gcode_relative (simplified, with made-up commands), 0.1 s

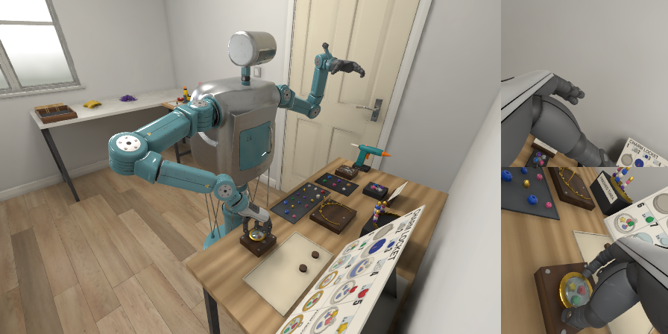R 400 -278 43, 0 -1 -100, 79 62 0, 34, tips 15 13 124, 15 80 126, 6 45 62. L 354 347 497, 45 -86 -24, -89 -46 -2, 96, tips 15 12 123, 21 -106 124, 4 -106 125. Base. Camera 783 -726 636, -59 64 -49, 73 68 0

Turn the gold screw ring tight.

T1 G91 G1 X-0.2 Y0.1 Z0.7 A0.0 B0.1 C-8.4 S19.0
